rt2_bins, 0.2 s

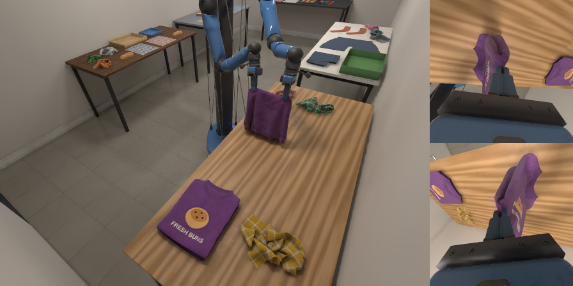R 516 -147 1130, 39 -19 -90, -45 81 -36, 5. L 684 -51 1131, 13 -15 -98, 51 -83 20, 4. Base. Camera 1466 -877 1798, -66 31 -68, 46 89 -4

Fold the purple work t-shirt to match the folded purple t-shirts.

0 131 124 120 144 134 130 255 130 124 120 128 124 128 255 128 128 128
